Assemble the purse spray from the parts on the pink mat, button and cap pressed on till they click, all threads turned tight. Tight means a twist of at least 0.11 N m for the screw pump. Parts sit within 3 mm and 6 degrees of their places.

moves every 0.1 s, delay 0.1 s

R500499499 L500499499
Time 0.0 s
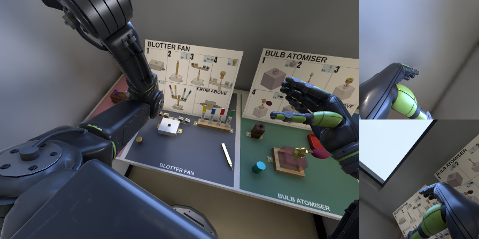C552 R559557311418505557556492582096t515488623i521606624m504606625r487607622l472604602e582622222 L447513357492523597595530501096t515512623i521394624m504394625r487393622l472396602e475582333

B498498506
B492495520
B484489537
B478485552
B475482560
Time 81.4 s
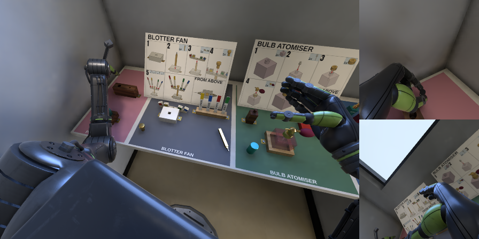C552 R559557311418505557556493582096t515488623i521606624m504606625r487607622l472604602e582622222 L418612414529576559590500456003t516467624i516441626m507456567r490458559l478460554e435612307

L497494466500506500500
L496494458500507500500
L496494453499509499500
L496494452499509499500t501495499r500500501
L495493451499509500500t501494499i500505498r500501500l501500500
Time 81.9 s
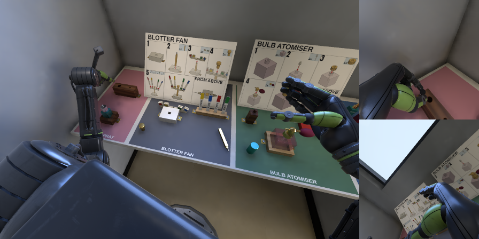C552 R559557311418505557556492582096t515488623i521606624m504606625r487607622l472604602e582622222 L416609396535576555584500446003t516467624i516441626m507456567r490458559l478460554e430618294

L495493451499510500500i501506498m500500499r500500499e485506463
L496493451500510500500t501493498i501507497m500499498r500499498l501499499e486504463
L496494452500509499500t500492497i501508497m500500497r500499498l500499498
L496495454499509499500m500500497r500499498
L496495458499508500500t500492498i501507498m500500498r500499498l500499498
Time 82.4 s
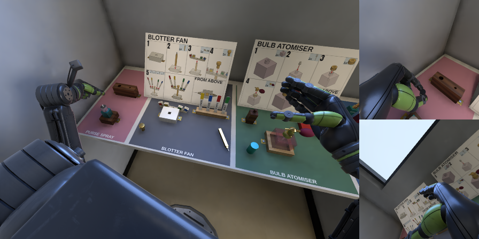C552 R559557311418505557556492582096t515488623i521606624m504606625r487607622l472604602e582622222 L414606370543576549574501433003t517466624i516442625m507456566r490458558l479459553e424622275

L498501470499506500500m500499498
L499507482
L500507492500502499500t500494498i501506498
Lt500497499i500504499m500500501r500500501l500501501
Lm500501503r500501502l501501502
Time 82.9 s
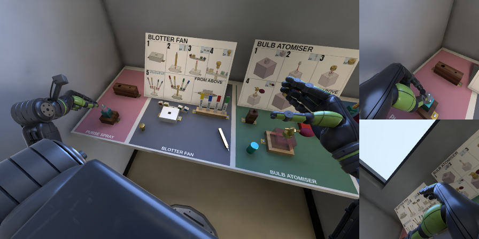C552 R559557311418505557556492582096t515488623i521606624m504606625r487607622l472604602e582622223 L412607357548576545568500427003t516466624i516442625m507455563r490457557l478458551e424623263

Lm500501504l501501503
Lr500501502
hold
L501499500
hold
L501499500
hold
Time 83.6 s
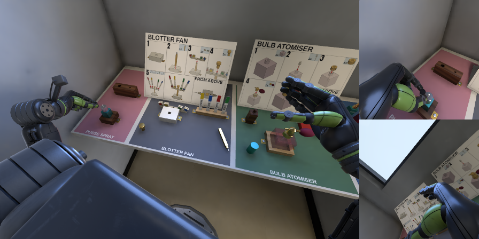C552 R559557311418505557556492582096t515488623i521606624m504606625r487607622l472604602e582622222 L412607357548576544568500427003t516466624i516441625m507456567r490458560l479459554e424623263

hold
L507498504499500502500
L512498507
L511501507500500502500
L508504504
hold
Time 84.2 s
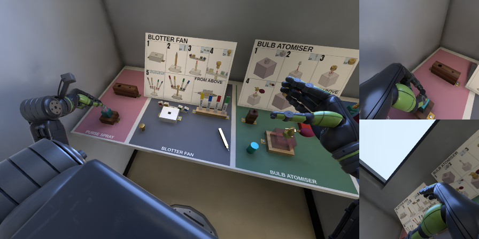C552 R559557311418505557556492582096t515488623i521606624m504606625r487607622l472604602e582622222 L416608359546577544568501427003t516466624i516441625m507456567r490458560l479459554e424623265

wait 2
L501499500
hold
L501501500
L500502501
L500503501
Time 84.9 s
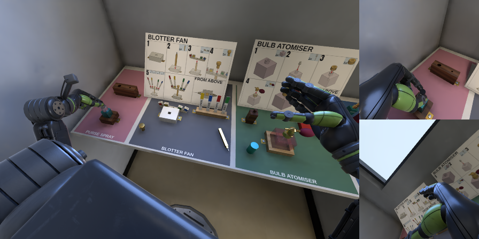C552 R559557311418505557556492582096t515488623i521606624m504606625r487607622l472604602e582622222 L417609360546577544568501427003t516466624i516441625m507456567r490458560l479459554e425623265

L500502501
L500503500
hold
L501502499
hold
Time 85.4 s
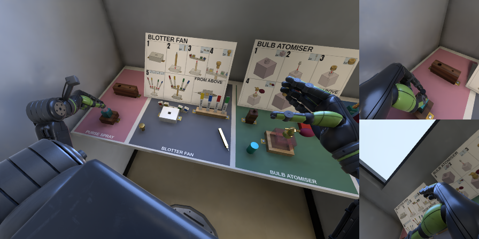C552 R559557311418505557556492582096t515488623i521606624m504606625r487607622l472604602e582622223 L416610360546577544568501427003t517466624i516441625m507456567r490458560l479459554e425623265

Lt498495499i501505498
Lt499496499
Lt499497499i500503499
Lt501499500i500501500
Lt501501500i500498501
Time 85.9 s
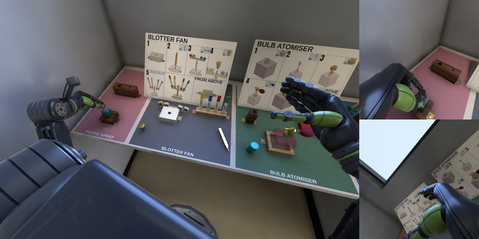C552 R559557311418505557556492582096t515488623i521606624m504606625r487607622l472604602e582622222 L416611360546577544568501427003t515467624i516442625m507456567r490458560l479459554e426623264

Lt501503500i500497500
Lt500505500i499495500
Lt500506500i499493500m500500502r500500502l500500502
Lt499504500m499499503r500501505
Lm499499504
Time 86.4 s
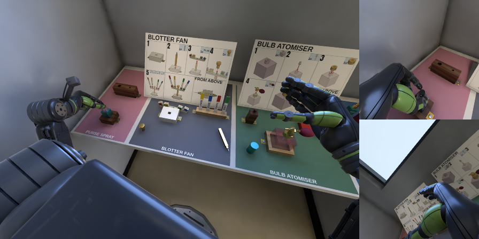C552 R559557311418505557556492582096t515488623i521606624m504606625r487607622l472604602e582622222 L416611360546577544568501427011t516472625i515436625m507456567r490458560l479459555e426623264

Lm500500502r500501503l500500502
Lm500500502r500500502
Lm500500502
Lr500500501l500501501
hold
L501497500m500501501
L501491500l500500501
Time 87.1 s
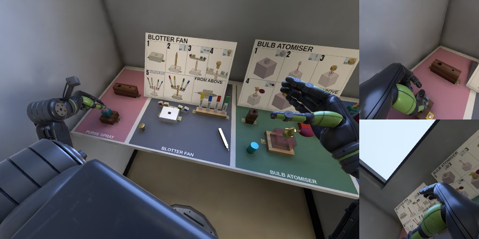C552 R559557311418505557556492582096t515488623i521606624m504606625r487607622l472604602e582622222 L416611360546577544568501427015t515474624i515433625m506455572r490460566l478460558e426623264

L500485500m500501501
L496486503m500500501l501500501
L492490507l501501501
L492497508
L494502506
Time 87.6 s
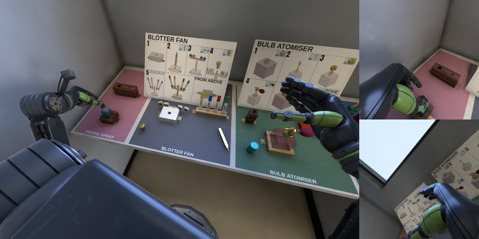C552 R559557311418505557556492582096t515488623i521606624m504606625r487607622l472604602e582622222 L415606362546577544568501427014t515474624i515433625m506456574r490460566l479460559e422622269

L497507503
L500509500
L501510499
L501512500t497500500
L501511500
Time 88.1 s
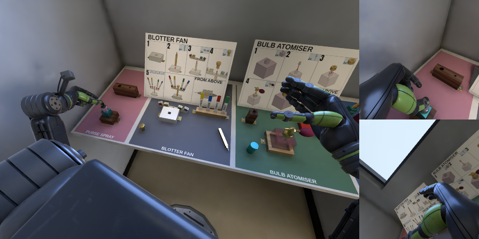C551 R559557311418505557556492582096t515488623i521606624m504606625r487607622l472604602e582622223 L413608364546577544568501427014t519473624i515433625m506456574r490460566l479461560e423622269

Lt492501500
Lt490502501
Lt488503501
L501507502t486504501
L501502502t485504500
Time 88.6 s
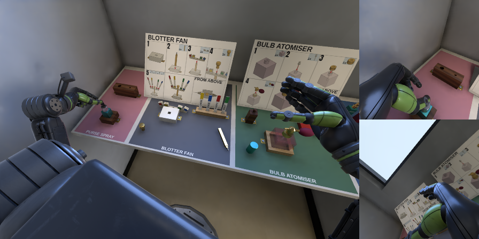C551 R559557311418504557556492582096t515488623i521606624m504606625r487607622l472604602e582622223 L412609364547576544568501427012t522471624i515433625m506456574r490460566l479461560e423622268

L502496502t484504500
L503493499t485504499
L505493495
L508496491
L511500489500500501500t502501500
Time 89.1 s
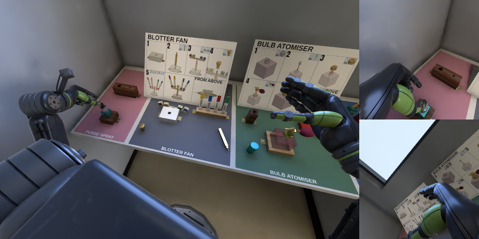C552 R559557311418505557556492582096t515488623i521606624m504606625r487607622l472604602e582622222 L414606362546577544568501427016t505475624i515433625m506456574r490460566l479461560e422622269

L508506492t508499501
L504510497t509498501
L502510500
L501508500t503499500
hold
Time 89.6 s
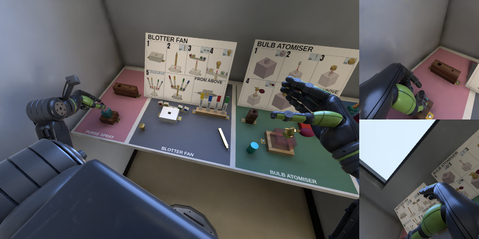C552 R559557311418505557556492582096t515488623i521606624m504606625r487607622l472604602e582622222 L417610360546578544568501427014t514474624i515433625m506456574r490460566l479461560e425623265

hold
hold
Lt500495500i500505500
hold
Lt500495500i500506500
Lt500496500i501506500
